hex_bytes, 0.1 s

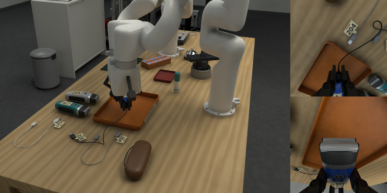R -77 554 1040, 8 94 -33, 97 0 25, 46. L -60 542 950, -1 100 3, -97 0 -26, 12. Camera 632, 1 47 88, 100 -2 0

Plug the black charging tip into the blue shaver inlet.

8008008008008008009637CD80980C800800800FFF
